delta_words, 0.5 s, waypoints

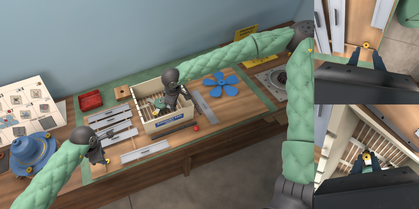R -6 801 559, 1 100 1, -40 1 -92, 23. L -337 797 297, 0 100 1, 34 0 -94, 37. Base. Camera 879, -9 81 58, 99 11 0

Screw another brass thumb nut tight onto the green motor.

R right 1 down 1 cw 56 close 23 L right 0 B500500500
